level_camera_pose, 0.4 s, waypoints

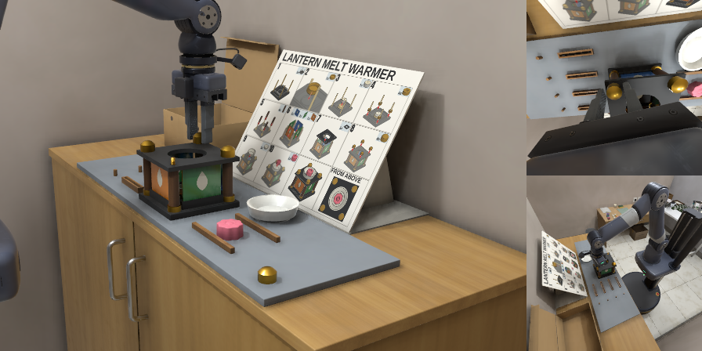R -119 289 1236, 0 100 0, 69 0 -72, 34. Base. Camera 414, 0 29 96, 100 -1 0
R470572559500600500569500428034 B500500500

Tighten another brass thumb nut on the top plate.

R470572559500600500599500513034 B500500501
